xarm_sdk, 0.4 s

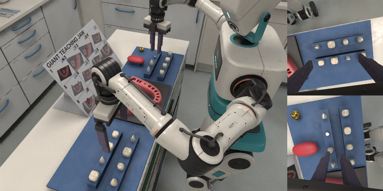R 423 -214 142, 0 1 -100, -91 42 0, 30. L 474 365 182, 0 0 -100, 16 99 0, 128. Base. Camera 298 786 799, 13 -70 -70, -98 -19 0
right.set_servo_cartesian([422.9, -214.4, 141.7, 179.8, 0.4, -115.1])
right.set_gripper_position(196)
left.set_servo_cartesian([473.6, 364.6, 182.1, -179.8, 0.1, 170.7])
left.set_gripper_position(850)
base.move(0.0, 0.0, 0.0)

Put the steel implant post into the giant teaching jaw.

right.set_servo_cartesian([436.2, -276.7, 67.7, 179.9, -0.1, -98.0])
left.set_servo_cartesian([473.6, 364.7, 182.0, -179.9, 0.0, 170.7])
base.move(-0.1, -0.1, 0.0)
